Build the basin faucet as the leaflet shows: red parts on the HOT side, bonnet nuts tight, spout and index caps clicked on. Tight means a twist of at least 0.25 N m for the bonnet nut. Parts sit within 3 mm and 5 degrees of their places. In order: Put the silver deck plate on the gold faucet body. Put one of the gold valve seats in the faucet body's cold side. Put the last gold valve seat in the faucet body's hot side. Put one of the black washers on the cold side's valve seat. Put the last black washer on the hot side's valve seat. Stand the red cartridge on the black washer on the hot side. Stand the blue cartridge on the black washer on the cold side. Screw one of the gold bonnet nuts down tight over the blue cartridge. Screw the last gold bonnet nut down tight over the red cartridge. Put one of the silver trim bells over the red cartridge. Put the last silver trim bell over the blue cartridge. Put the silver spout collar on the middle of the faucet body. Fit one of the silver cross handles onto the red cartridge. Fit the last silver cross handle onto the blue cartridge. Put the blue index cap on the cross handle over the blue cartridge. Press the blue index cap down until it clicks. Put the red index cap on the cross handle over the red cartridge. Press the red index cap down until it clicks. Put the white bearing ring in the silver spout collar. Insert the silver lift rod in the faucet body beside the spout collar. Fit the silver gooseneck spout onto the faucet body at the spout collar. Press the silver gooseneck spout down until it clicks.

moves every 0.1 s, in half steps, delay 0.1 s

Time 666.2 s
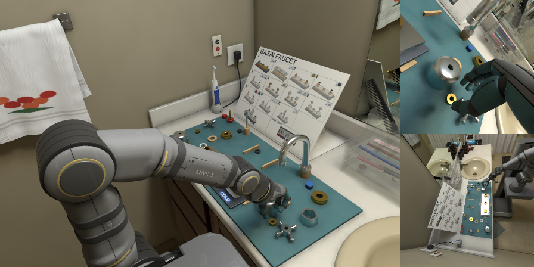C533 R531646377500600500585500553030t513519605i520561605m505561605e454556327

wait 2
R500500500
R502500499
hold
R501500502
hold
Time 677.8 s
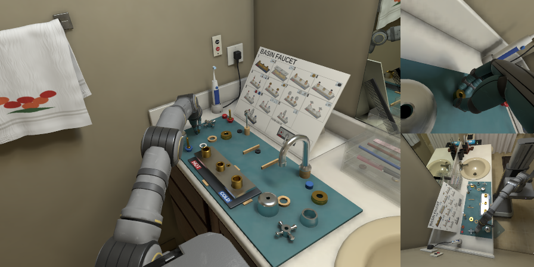C533 R481654496502600508519492598014t512524605i520551606m506550606e468597389

Rt501512497i499494498m499499498
Rt501513497m499498498
Ri499494498
R502488495m500496499
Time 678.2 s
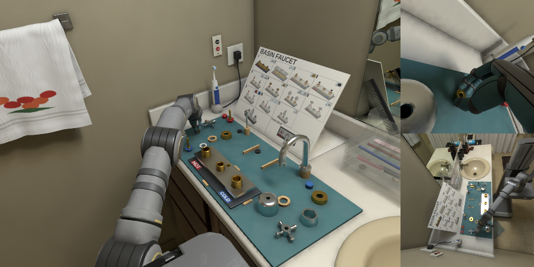C533 R481654496502600508519492598013t512525605i520550605m505550605e468597389

R504468482i499493498
R508448455501502502500m500496498
R514440420501504502500t501512497
R519444390500506500500
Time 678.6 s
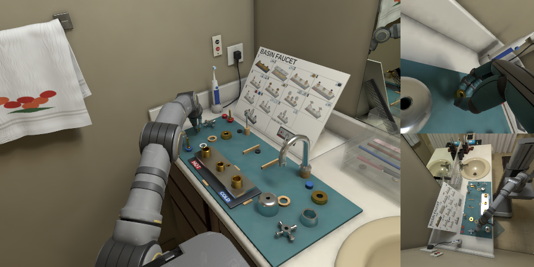C533 R481650492502600508519491598012t512526605i521550606m505550605e469593387

R524450370500508500500t501513496m500495498
R525456360499510498500t502514496i498492497
R526458357498510501500
R526462357498508501500
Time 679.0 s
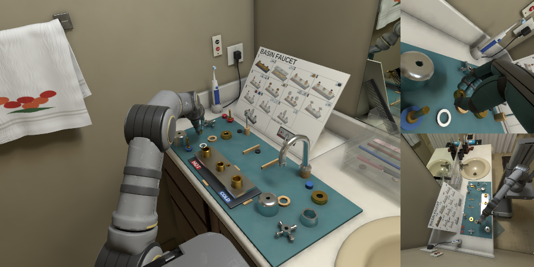C533 R485642474502600509523491597012t512526605i521550605m505550605e469574372

R523466361498508501500
R521478378
R516498403497506499500
R511510435
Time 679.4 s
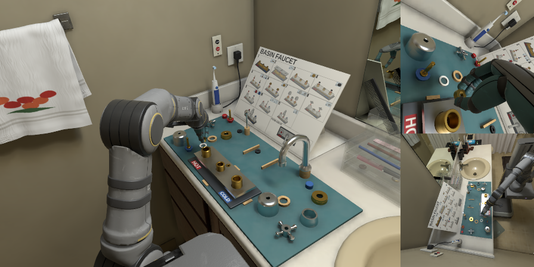C533 R489637453502600509527490596012t512526605i521550605m505550605e466562355

R506512465
hold
hold
hold
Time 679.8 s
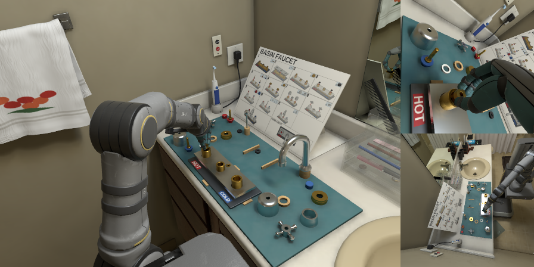C533 R490639447503600508528491595012t512526605i521550605m505550605e465560349

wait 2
R501500502498500501500
R501502502497500499500
R500506500
R498510501
